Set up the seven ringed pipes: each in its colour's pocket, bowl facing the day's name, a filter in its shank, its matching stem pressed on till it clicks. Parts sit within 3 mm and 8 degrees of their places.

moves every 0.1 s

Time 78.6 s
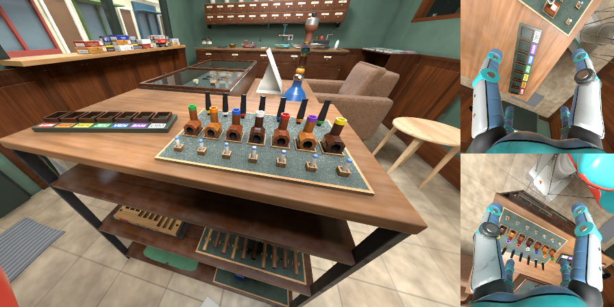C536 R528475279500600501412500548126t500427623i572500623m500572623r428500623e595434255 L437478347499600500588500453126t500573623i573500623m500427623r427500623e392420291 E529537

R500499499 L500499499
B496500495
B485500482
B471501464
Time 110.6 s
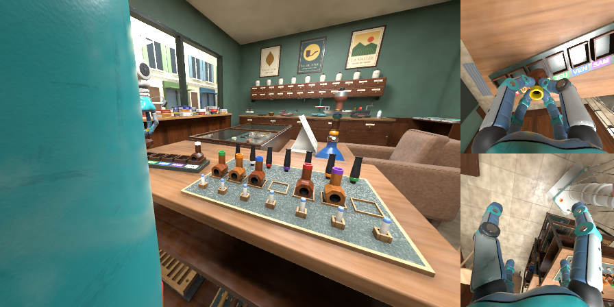C515 R602482199500600501447500585126t500427623i572500623m500572623r428500623e603451130 L424521399500600500599500512014t500512623i514500623m500485623r486500623e411443332 E558516

L498503501
L500499500500499500500
L500499499
hold
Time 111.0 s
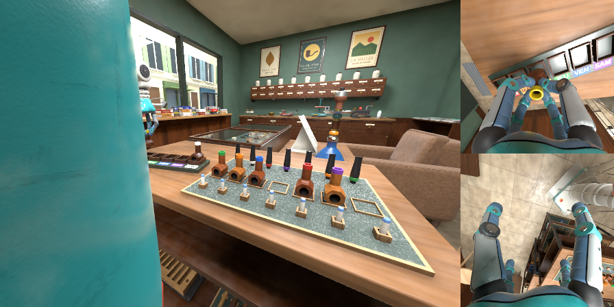C515 R602482199500600501447500585126t500427623i572500623m500572623r428500623e603451130 L424522399500600500599500513014t500512623i514500623m500485623r486500623e411443332 E558516

hold
L500504499499500500500
L501509499
L501510500499500500500
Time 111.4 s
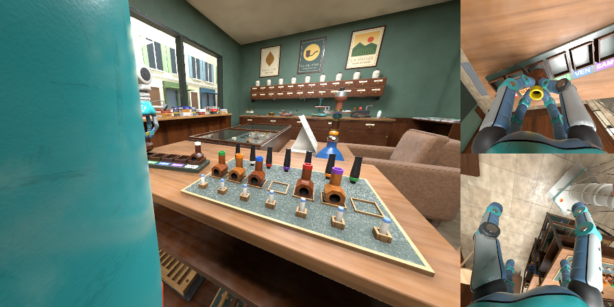C515 R602482199500600501447500585126t500427623i572500623m500572623r428500623e603451130 L424524399500600499599500513014t500512623i514500623m500485623r486500623e412444333 E558516

L500509500
L499508499
L499509499
L500508500
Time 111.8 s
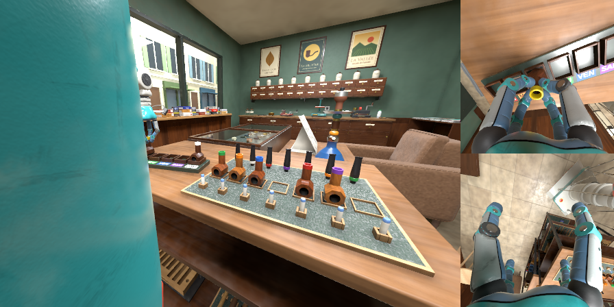C515 R602482199500600501447500585126t500427623i572500623m500572623r428500623e603451130 L424529399500600499599501513014t500512623i514500623m500485623r486500623e412445334 E558516

L500507500
hold
L500500499i491499496r511499495
hold
hold
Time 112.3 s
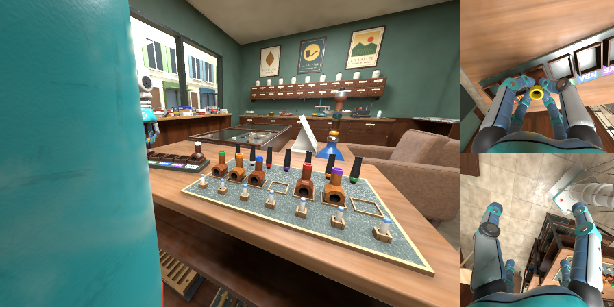C515 R602482199500600501447500585126t500427623i572500623m500572623r428500623e603451130 L424530399500600499599501513014t500512623i514500623m500485623r487500623e413445335 E558516

L499499500
hold
Lt500496498i495500498m500505498r505500497
Lt500499500i499500500m500501500r501500500
Lt500502500i502500500m500498500r499500500
Lt500503500i503500500m500497500r497500500
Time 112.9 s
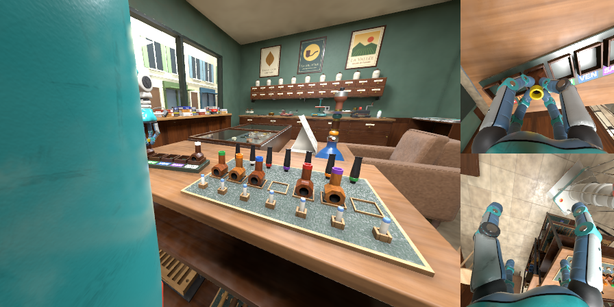C515 R602482199500600501447500585126t500427623i572500623m500572623r428500623e603451130 L424530399500600499599501513016t500514624i515500624m500484623r486500623e413445335 E558516

Lt500504500i504500500m500496500r496500500
Lt500506500i505500500m500495500r495500500
Li503500500m500498500
Lm500499500
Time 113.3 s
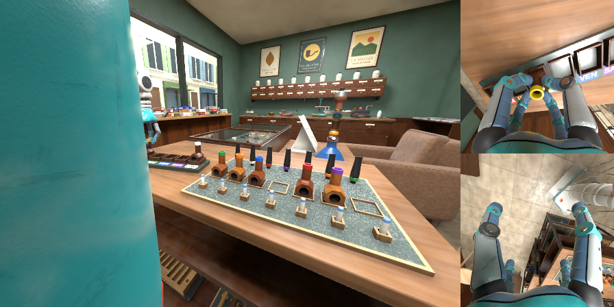C515 R602482199500600501447500585126t500427623i572500623m500572623r428500623e603451130 L424530399500600499599501513026t500519624i520500623m500480623r481500623e413445335 E558516

hold
hold
L500492500
L500480499e494499494
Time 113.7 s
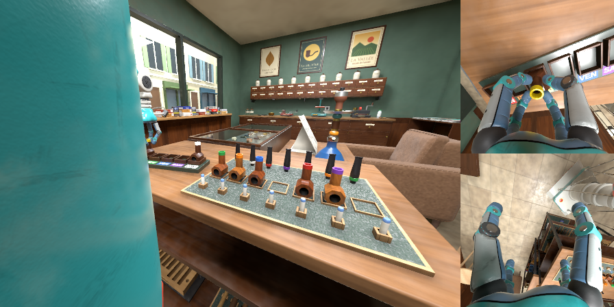C515 R602482199500600501447500585126t500427623i572500623m500572623r428500623e603451130 L424529399500600499599501513027t500520624i520500623m500480623r480500623e413445335 E558516

L507473496500501500500t500502500i502500500m500498500r498500500
L520473489500502500500
L533479482500503500500i502500500
L542487478500504500500
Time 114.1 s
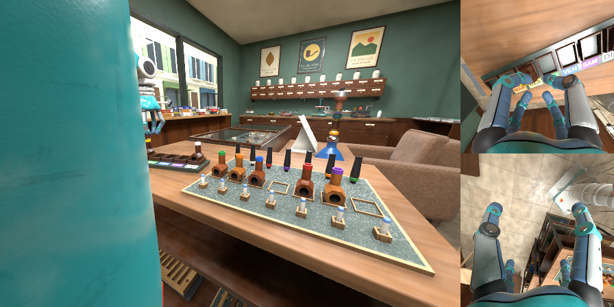C515 R602482199500600501447500585126t500427623i572500623m500572623r428500623e603451130 L432519395500600499599501511031t500522624i521500623m500478623r479500623e410442330 E558516

L547493476500504500500
L548496475500504500500
L549498475500504500500
L549498475500504500500
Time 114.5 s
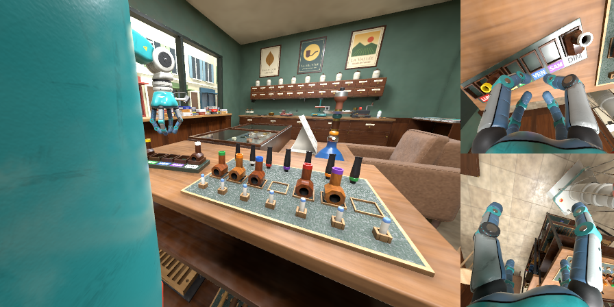C515 R602482199500600501447500585126t500427623i572500623m500572623r428500623e603451130 L453517385499600500600501505031t500522624i522500623m500478623r478500623e411441330 E558516

L549498475500504499500e507508512
L548498475500504499500
L548498475500504500500
L549499475499504500500
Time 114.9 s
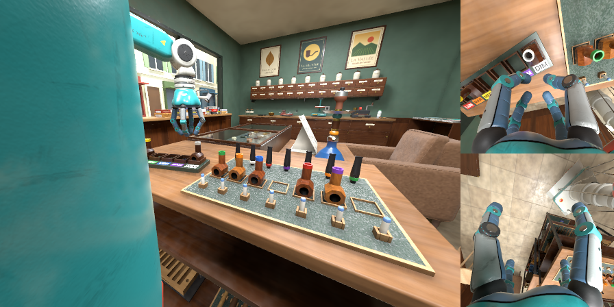C515 R602482199500600501447500585126t500427623i572500623m500572623r428500623e603451130 L474517374499600500600501499031t500522624i522500623m500478623r478500623e415444337 E558516

L548500475499504499500
L547500476500504500500
L541502479500504500500
L531506484500503499500
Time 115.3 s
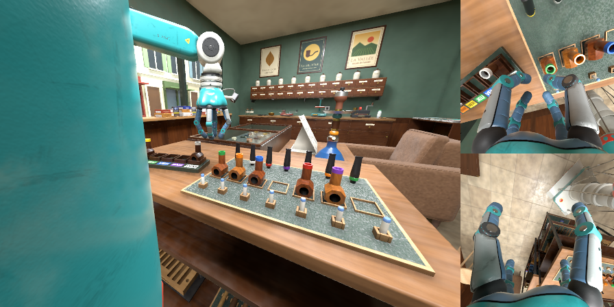C515 R602482199500600501447500585126t500427623i572500623m500572623r428500623e603451130 L494518364499600500600501493031t500522624i522500623m500478623r478500623e426450347 E558516

L518506490500502499500
L507502496
hold
L499499500
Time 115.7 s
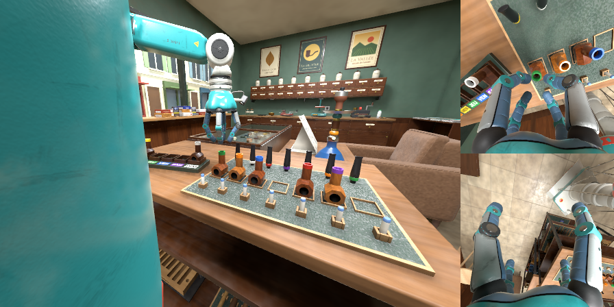C515 R602482199500600501447500585126t500427623i572500623m500572623r428500623e603451130 L499519362500600500600500491031t500522624i522500623m500478623r478500623e429452350 E558516

hold
hold
L499507500
L499515500
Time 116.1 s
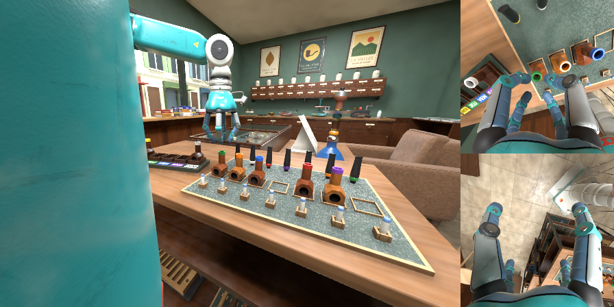C515 R602482199500600501447500585126t500427623i572500623m500572623r428500623e603451130 L499521362500600500600500491031t500522624i522500623m500478623r478500623e429452350 E558516

L499521500
L499523500
L499519500
L500513500
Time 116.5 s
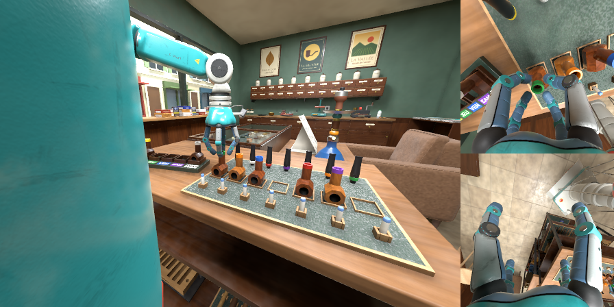C515 R602482199500600501447500585126t500427623i572500623m500572623r428500623e603451130 L499530362500600500600500491031t500522624i522500623m500478623r478500623e430455351 E558516

L500505499
hold
L499499500
Lt500495500i495500500m500504500r505500500
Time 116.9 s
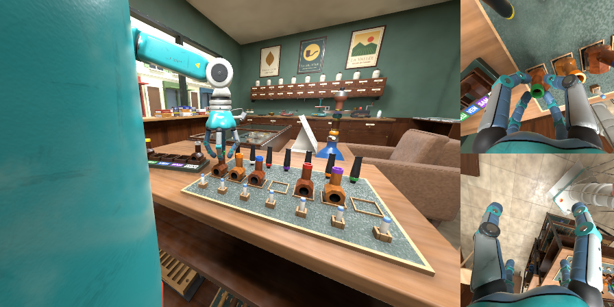C515 R602482199500600501447500585126t500427623i572500623m500572623r428500623e603451130 L499532362500600500600500491031t500522624i522500623m500478623r478500623e431455352 E558516

Lt500494500i494500500m500505500r506500500
Lt500494500m500505500
Lt500494500i494500500m500505500r506500500
Lt500494500i494500500m500505500r506500500
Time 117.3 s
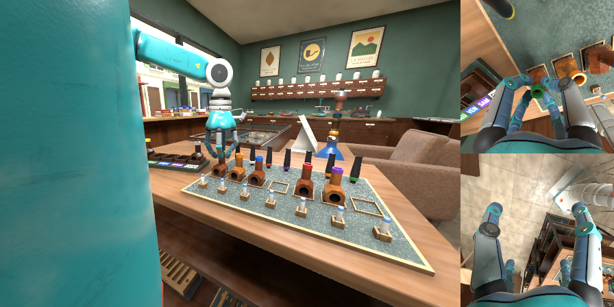C515 R602482199500600501447500585126t500427623i572500623m500572623r428500623e603451130 L499532362500600500600500491019t500516624i516500624m500483623r484500624e431455351 E558516

Lt500494500i494500500m500505500r506500500
Lt500498499i497500499m500502499r502500499
Lt500495497i492500496m500507497r507500496
Lt500492495i487500493m500512494r512500493
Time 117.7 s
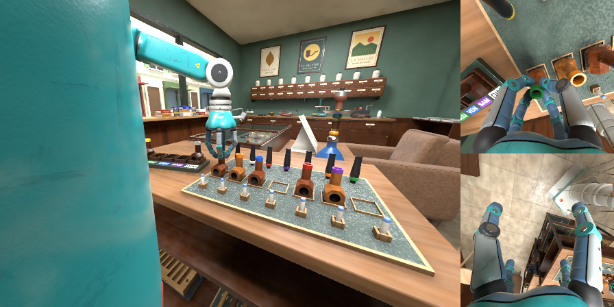C515 R602482199500600501447500585126t500427623i572500623m500572623r428500623e603451130 L499532362500600500600500491015t500513624i514500624m500485624r486500624e431455351 E558516

Li488500493m500511494
L500497499i489500494
L500491499m500510495
L499482500
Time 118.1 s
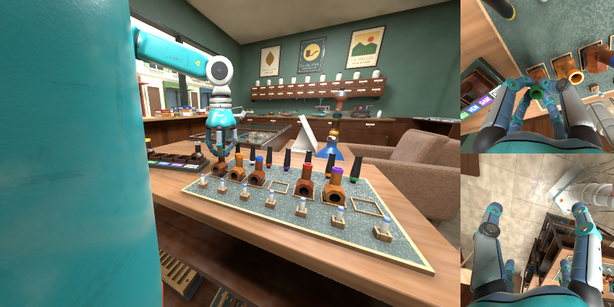C515 R602482199500600501447500585126t500427623i572500623m500572623r428500623e603451130 L499530362500600500600500491014t500513623i514500623m500485623r486500623e431455351 E558516

L495469502500499500500
L489458505500497500500
L477458511500496500500
L466464518500496500500
